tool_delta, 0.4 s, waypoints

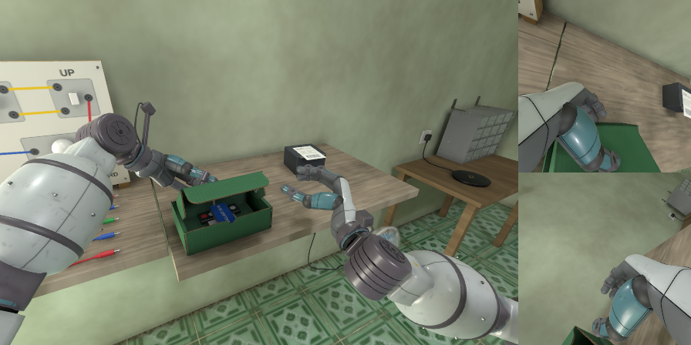R 96 296 533, -81 -2 59, 58 -17 79, 52, tips 21 21 153, 30 93 155, 6 94 154. L -130 333 570, 91 42 3, 34 -68 -65, 74, tips 22 -11 153, 30 -105 155, 6 -105 154. Base. Camera 1250, 1 46 89, 100 -2 0

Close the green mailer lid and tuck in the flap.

R573487545520464468517t500492500i500509500m500509500 L500499500500500500501t498500500i500500500m500500500 B499500500
